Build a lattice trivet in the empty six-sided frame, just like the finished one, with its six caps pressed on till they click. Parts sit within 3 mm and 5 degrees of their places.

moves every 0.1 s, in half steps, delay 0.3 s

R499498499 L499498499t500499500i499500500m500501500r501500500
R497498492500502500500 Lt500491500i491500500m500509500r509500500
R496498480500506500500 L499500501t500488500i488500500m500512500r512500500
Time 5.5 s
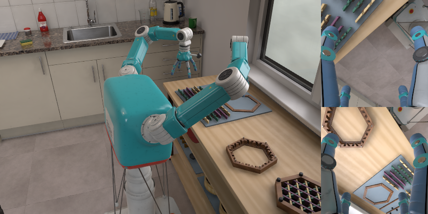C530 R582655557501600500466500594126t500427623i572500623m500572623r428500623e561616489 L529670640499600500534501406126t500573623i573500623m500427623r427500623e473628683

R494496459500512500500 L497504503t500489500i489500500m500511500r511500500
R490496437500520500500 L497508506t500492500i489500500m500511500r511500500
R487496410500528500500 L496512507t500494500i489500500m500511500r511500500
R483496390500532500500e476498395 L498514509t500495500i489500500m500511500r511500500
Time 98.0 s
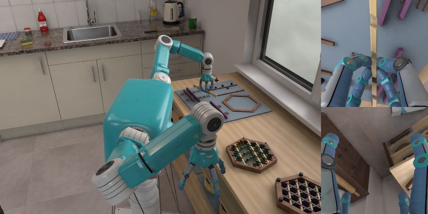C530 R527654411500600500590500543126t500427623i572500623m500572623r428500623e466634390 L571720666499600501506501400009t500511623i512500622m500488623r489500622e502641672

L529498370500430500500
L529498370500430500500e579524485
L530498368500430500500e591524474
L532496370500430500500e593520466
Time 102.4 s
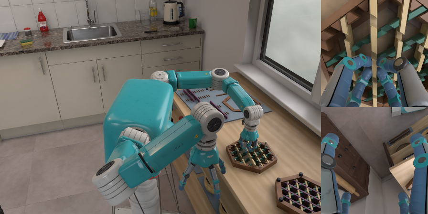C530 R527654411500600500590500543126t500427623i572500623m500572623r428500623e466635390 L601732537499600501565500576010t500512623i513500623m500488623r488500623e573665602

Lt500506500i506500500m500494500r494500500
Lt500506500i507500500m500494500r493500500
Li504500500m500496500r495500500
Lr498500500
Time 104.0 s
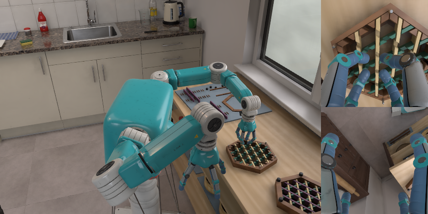C530 R527654410500600500590500543126t500427623i572500623m500572623r428500623e466635390 L596722551499600500564500577026t500520623i520500623m500480623r480500623e571659614

L458498621501494501500
L458498621501494501500
L458498621500494500500
L458498621500494500500
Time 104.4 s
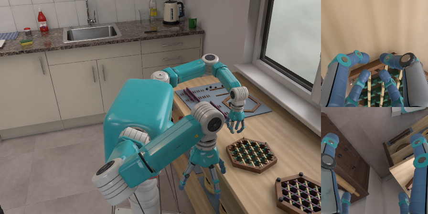C530 R527654411500600500590500543126t500427623i572500623m500572623r428500623e466634390 L588722577499600501560500580026t500520623i520500623m500480623r480500623e561655639

L458498621500494500500
L458498621500494500500
L459496620500494500500
L459496620501494501500
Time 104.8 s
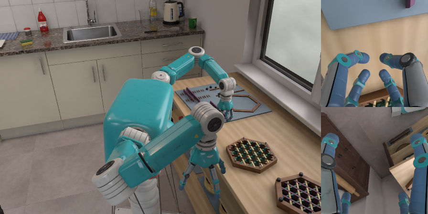C530 R527654411500600500590500543126t500427623i572500623m500572623r428500623e466634390 L579723603500600500556500583026t500520623i520500623m500480623r480500623e542651659

L458498618501494501500
L458498621500494500500
L458498621500494500500
L458498621501494499500
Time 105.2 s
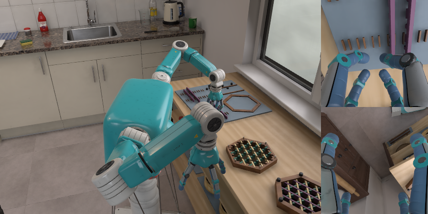C530 R527654411500600500590500543126t500427623i572500623m500572623r428500623e466634390 L571722626499600500553500585026t500520623i520500623m500480623r480500623e518646670

L458498621501494499500e422480500
L461498621500494500500e432486498
L461498621500494500500e445490496
L459498620e456490495
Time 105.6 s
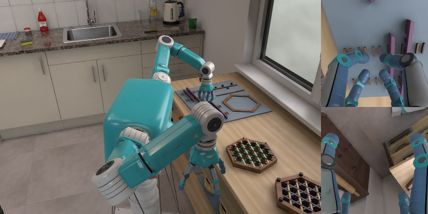C530 R527654411500600500590500543126t500427623i572500623m500572623r428500623e466634390 L560722656500600500548500588026t500520623i520500623m500480623r480500623e498640672

L460496612501496499500e467492495
L465498598500494500500e479496497
L473500581501496501500
L483506555503498500500
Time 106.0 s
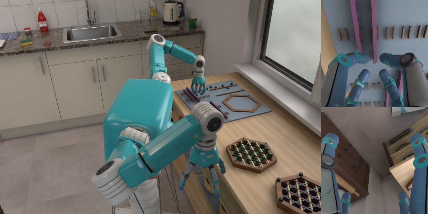C530 R527654411500600500590500543126t500427623i572500623m500572623r428500623e466634390 L553722678500600500546500589026t500520623i520500623m500480623r480500623e488637671

L489512533
L495514514500498500500
L497514503
hold
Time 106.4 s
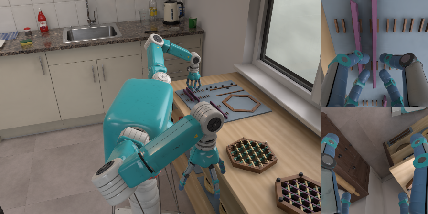C530 R527654411500600500590500543126t500427623i572500623m500572623r428500623e466634390 L549724691500600500543500590026t500520623i520500623m500480623r480500623e487638671

hold
L500498500
hold
hold
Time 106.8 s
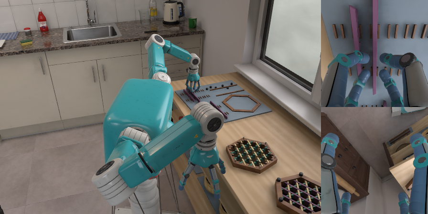C530 R527654411500600500590500543126t500427623i572500623m500572623r428500623e466634390 L548726692500600500543500590026t500520623i520500623m500480623r480500623e488638671

hold
L500506497
L500516497
L501522499
L500524500
L500522500
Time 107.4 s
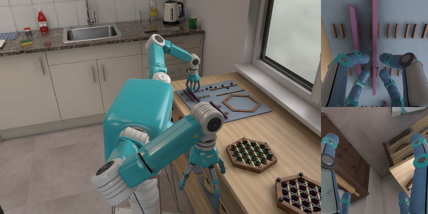C530 R527654411500600500590500543126t500427623i572500623m500572623r428500623e466634390 L549728691500600500543500590026t500520623i520500623m500480623r480500623e489638672

L499516501t500496500i497500500m500504500r503500500
L500508500i496500500r504500500
L500502500t500496500m500504500r504500500
L500500500t500496500i496500500m500505500r505500500
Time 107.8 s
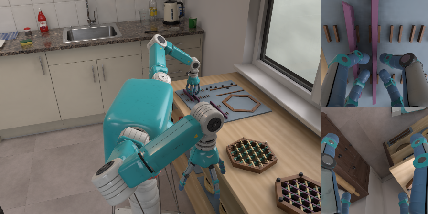C530 R527654411500600500590500543126t500427623i572500623m500572623r428500623e466634390 L549733691500600500543500590025t500519623i520500623m500481623r481500623e492639672

Lt500496500i496500500m500505500r505500500
Lt500496500i496500500m500505500r505500500
Lt500495500i496500500m500501500r505500500
Lt500498499i497500499m500504498r503500498
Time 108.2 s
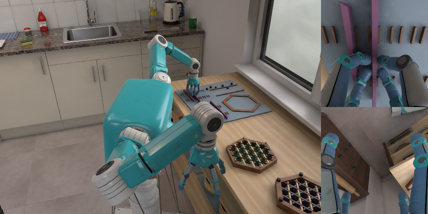C530 R527654411500600500590500543126t500427623i572500623m500572623r428500623e466634390 L549734691500600500543500590014t500514623i515500623m500486624r486500623e492639672

Lt500494496i490500495m500511494r510500494
Lt500490493i484500490m500518489r516500490
Lt500489493i483500490m500519489r517500490
L499488499t500490494
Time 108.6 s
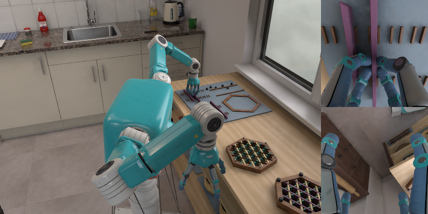C530 R527654411500600500590500543126t500427623i572500623m500572623r428500623e466634390 L549734691500600500543500590012t500512623i513500623m500487623r488500623e492639672

L499470499m500517491
L504450490500506500500
L507438474500512500500e471494496
L514446451500520500500
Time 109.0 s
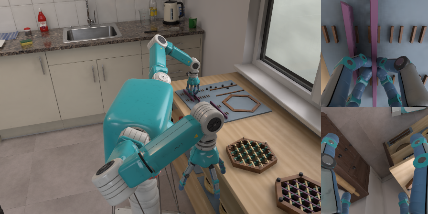C530 R527654411500600500590500543126t500427623i572500623m500572623r428500623e466634390 L549730691500600500543500590009t500511622i512500622m500488622r489500622e491639672

L524466425500530500500
L533484403500540500500
L540494388500548500500
L542496379500552500500
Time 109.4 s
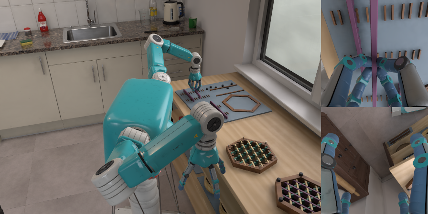C530 R526654411500600500590500543126t500427623i572500623m500572623r428500623e466634390 L552721681500600500556500583009t500511622i512500622m500488623r489500622e487637671

L542498376499552501500
L542498376499550501500
L540498375500552500500
L540498378499552499500
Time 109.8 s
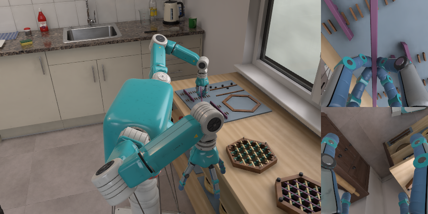C530 R527654411500600500590500543126t500427623i572500623m500572623r428500623e466634390 L561720655500600500583500556009t500511622i512500622m500488623r489500622e496639672

L540498375499552499500
L540498375500552500500e612528472
L542496376500552500500e614524460
L542496376499552499500e612522448
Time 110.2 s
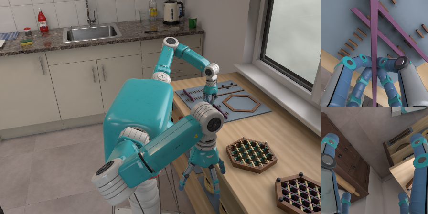C530 R527654411500600500590500543126t500427623i572500623m500572623r428500623e466634390 L571720625500600500599500515009t500511622i512500622m500488623r489500622e516645671

L540498378497552500500e609522436
L540498378500550500500
L542496376500552500500
L542498376499552499500
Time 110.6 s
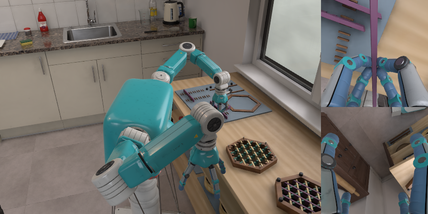C530 R527654411500600500590500543126t500427623i572500623m500572623r428500623e466634390 L580720601500600500598500481009t500511622i512500622m500488623r489500622e541650660

L540498378499550499500
L538496378499550499500e568512392
L539496376499552499500
L540496378499552499500
